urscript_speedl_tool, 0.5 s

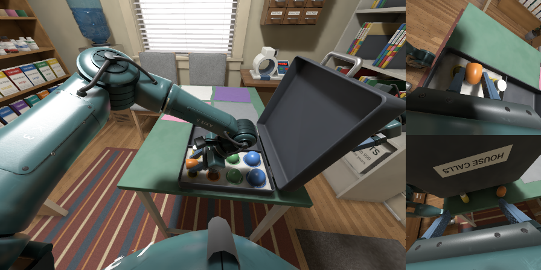R 400 282 328, -77 63 8, 11 0 99, 110. L -32 380 298, -65 75 14, -4 -22 98, 37. Base. Head 6 40. Camera 420, 0 65 76, 100 0 0

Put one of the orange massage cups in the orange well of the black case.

speedl(in_tool([0.000, 0.000, 0.000, 0.00, 0.00, 0.00]), a=5) # right
rq_move(0) # right
speedl(in_tool([0.000, 0.000, 0.000, 0.00, 0.00, 0.00]), a=5) # left
rq_move(181) # left
set_base([0.000, 0.000, 0.000])
set_head([0.00, 0.00])
